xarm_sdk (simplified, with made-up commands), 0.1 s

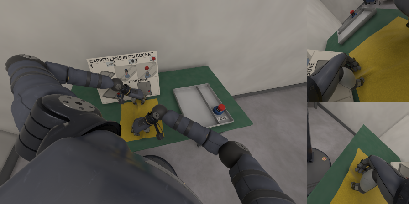R 227 214 15, 1 0 -100, -72 69 -1, 35, tips 15 16 124, 21 65 125, 4 66 125, -12 67 122, -27 69 109. L 382 359 15, 0 1 -100, -72 69 0, 27, tips 15 -22 124, 21 -63 125, 4 -65 125, -13 -67 122, -27 -71 109. Base. Head 36 56. Camera 107 41 637, 45 33 -83, 58 -81 0
right.set_servo_cartesian([227.1, 214.2, 14.6, -179.7, 0.1, -133.9])
right.set_gripper_position(308)
right.move_thumb(14.8, 15.6, 124.3)
right.move_index(20.6, 64.8, 125.1)
right.move_middle(4.0, 66.0, 125.1)
right.move_ring(-12.4, 67.3, 121.8)
right.move_little(-27.5, 69.0, 109.2)
left.set_servo_cartesian([381.9, 358.5, 14.5, 179.8, 0.5, -133.9])
left.set_gripper_position(239)
left.move_thumb(15.1, -21.9, 124.2)
left.move_index(20.6, -62.7, 124.8)
left.move_middle(3.9, -65.2, 124.9)
left.move_ring(-12.5, -67.0, 121.6)
left.move_little(-27.4, -71.4, 109.4)
base.move(0.0, 0.0, 0.0)
head.move(35.7, 56.0)

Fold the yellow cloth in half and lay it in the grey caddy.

right.set_servo_cartesian([226.3, 217.3, 11.5, -179.3, 0.1, -134.0])
right.set_gripper_position(265)
right.move_thumb(14.8, 16.5, 124.1)
right.move_index(20.6, 61.6, 125.3)
right.move_middle(4.1, 61.0, 125.0)
right.move_ring(-12.4, 62.3, 121.8)
right.move_little(-27.5, 64.0, 109.1)
left.set_servo_cartesian([384.2, 355.4, 11.3, 179.7, 0.3, -134.0])
left.set_gripper_position(91)
left.move_thumb(15.0, -25.5, 123.8)
left.move_index(20.6, -60.2, 125.0)
left.move_middle(3.9, -61.7, 125.1)
left.move_ring(-12.5, -62.0, 121.6)
left.move_little(-27.4, -66.4, 109.4)
